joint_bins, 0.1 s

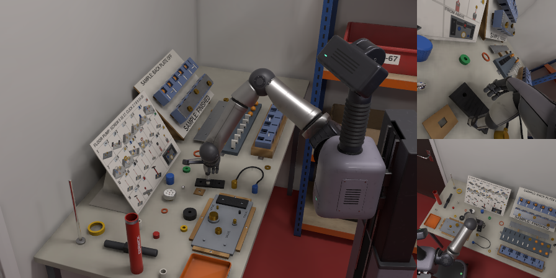R joints 128 30 10 104 94 62 -32, 452 -327 36, 0 0 -100, -9 -100 0, 56, tips 13 5 105, 18 73 105, 3 74 105, -11 74 103. Torso joints 701. Base. Camera 400 1149 1126, 3 -85 -53, -100 -4 0

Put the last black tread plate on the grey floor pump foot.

124 127 128 127 126 126 131 177 128 128 128 128 128 128 128 128 128 128 128 128 128 128 128 128
